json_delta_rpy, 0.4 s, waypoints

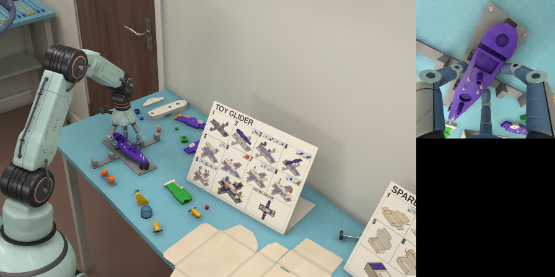R 460 93 38, -2 -1 -100, 97 -25 -1, 61, tips 0 -42 147, 31 19 146, -31 19 145. Base. Camera -774 -1222 1300, 65 49 -57, 60 -80 0

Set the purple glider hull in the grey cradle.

{"arm": {"position": {"x": 0.0, "y": 0.0, "z": 7.8}, "grip": 0.33, "thumb": {"thumb_x": 0.0, "thumb_y": 9.4, "thumb_z": -1.9}, "index": {"index_x": -1.0, "index_y": -5.8, "index_z": -0.8}, "middle": {"middle_x": 0.9, "middle_y": -5.7, "middle_z": -0.7}}}
